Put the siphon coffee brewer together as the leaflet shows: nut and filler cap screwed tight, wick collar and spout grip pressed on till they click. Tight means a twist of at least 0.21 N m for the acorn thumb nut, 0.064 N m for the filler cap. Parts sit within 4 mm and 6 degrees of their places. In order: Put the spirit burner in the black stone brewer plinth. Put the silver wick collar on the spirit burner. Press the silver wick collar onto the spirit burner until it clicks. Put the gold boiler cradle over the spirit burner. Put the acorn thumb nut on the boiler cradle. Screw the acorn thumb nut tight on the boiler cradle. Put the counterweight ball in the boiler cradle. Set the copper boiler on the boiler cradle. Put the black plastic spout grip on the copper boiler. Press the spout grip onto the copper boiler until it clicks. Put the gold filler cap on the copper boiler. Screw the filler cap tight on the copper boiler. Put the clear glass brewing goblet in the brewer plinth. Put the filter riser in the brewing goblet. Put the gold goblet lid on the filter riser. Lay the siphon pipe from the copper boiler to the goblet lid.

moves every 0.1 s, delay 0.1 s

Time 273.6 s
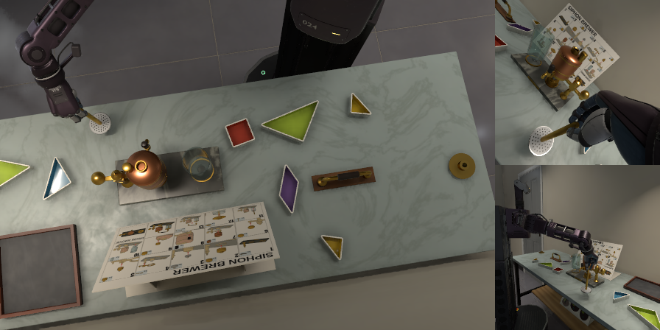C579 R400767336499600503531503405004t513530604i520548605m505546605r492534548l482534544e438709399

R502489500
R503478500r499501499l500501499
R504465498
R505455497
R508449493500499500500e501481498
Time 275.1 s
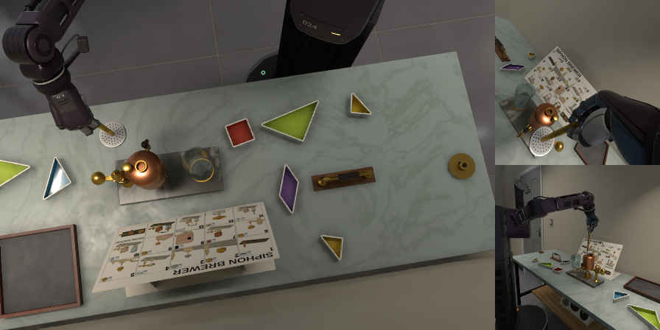C579 R427717314499600504538504408004t513530604i521548605m505546605r491535547l482535543e440690393

R552499480500496500500e502496492
R553505483500497499500e502496494
R553509486499497499500
R552515491499496500500
R550520493
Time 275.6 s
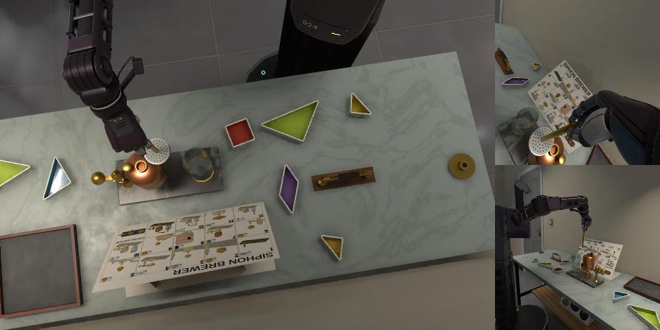C579 R454719305499600503544504410004t513530604i521548605m505546605r491535547l482535543e441687388

R544524496500497499500
R536525498
R523522499
R512518500500499500500
R505510501i498493498m500496498r500501500
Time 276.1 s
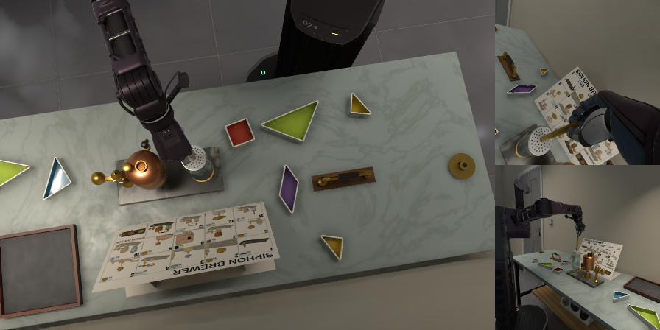C579 R472731303499600504547504412004t513530604i521548605m505546605r491535547l482535543e441689385

hold
hold
hold
R502502498
R503505496
